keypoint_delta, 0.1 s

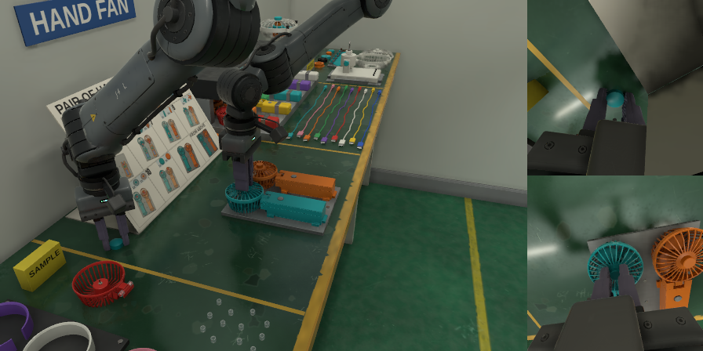R -51 454 756, 0 100 0, 34 0 94, 14. L -302 508 634, 0 100 0, 91 0 42, 25. Base. Camera 524, -1 50 87, 100 2 0

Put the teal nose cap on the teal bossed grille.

R502511501502500506497500493 L501500499490500497508500505 B500500500
